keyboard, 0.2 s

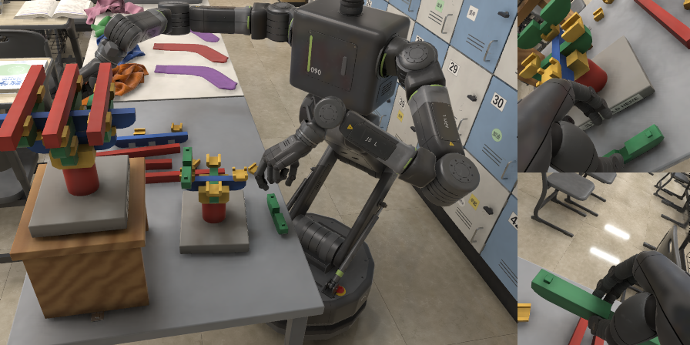R -410 579 1005, 3 97 -24, -99 -1 -16, 15, tips 15 31 124, 24 61 125, 6 61 126, -10 43 56, -22 42 51. L 81 669 860, 1 100 -3, 98 0 21, 43, tips 15 -18 124, 24 -76 125, 6 -76 125, -10 -40 66, -22 -39 59. Base. Camera 1571, 3 60 80, 100 -5 0

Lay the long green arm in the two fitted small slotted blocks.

R> d45 r7 s14 e1 x15 L> d1 f23 i1 x1
